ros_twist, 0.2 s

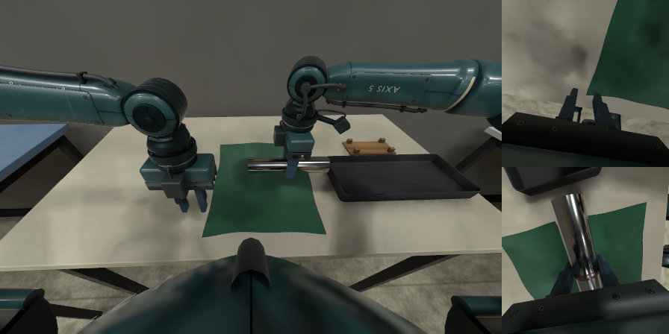R 418 -96 75, 0 0 -100, -100 -2 0, 41. L 303 120 73, -8 0 -100, 1 -100 0, 29. Base. Head 0 45. Camera 111 0 380, 71 0 -71, 0 -100 0

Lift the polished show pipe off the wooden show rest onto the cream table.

right_twist: {linear: {x: -0.100, y: 0.190, z: -0.036}, angular: {x: 0.00, y: 0.00, z: 0.00}}
right_gripper: {position: 0.030}
left_twist: {linear: {x: 0.000, y: 0.000, z: 0.000}, angular: {x: 0.00, y: 0.00, z: 0.00}}
left_gripper: {position: 0.029}
cmd_vel: {linear: {x: 0.000, y: 0.000}, angular: {z: 0.00}}
head: {pan: 0.00, tilt: 0.00}
